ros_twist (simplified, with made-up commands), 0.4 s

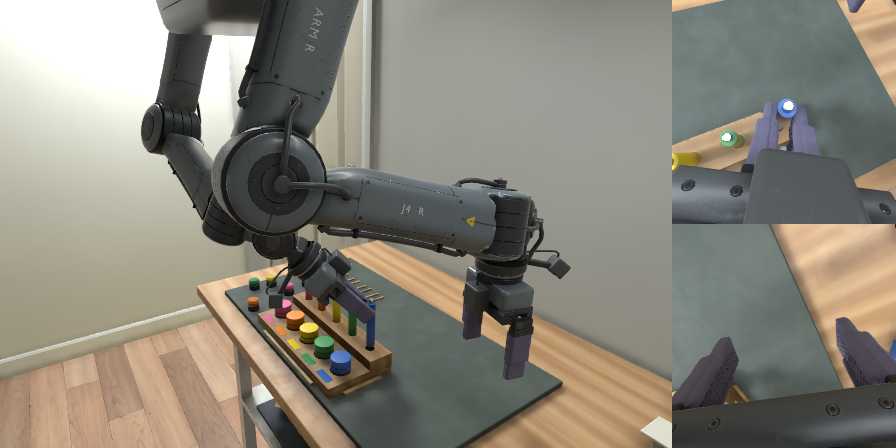R 245 -294 125, 2 0 -100, -26 -97 0, 94. L 146 -102 130, 61 -35 -70, -50 -87 0, 15. Base. Camera -260 -663 527, 50 80 -32, 85 -53 -1

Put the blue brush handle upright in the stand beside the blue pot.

right_twist: {linear: {x: 0.000, y: 0.000, z: 0.000}, angular: {x: 0.00, y: 0.00, z: 0.00}}
right_gripper: {position: 0.094}
left_twist: {linear: {x: -0.002, y: 0.000, z: -0.008}, angular: {x: 0.00, y: 0.00, z: 0.00}}
left_gripper: {position: 0.000}
cmd_vel: {linear: {x: 0.000, y: 0.000}, angular: {z: 0.000}}
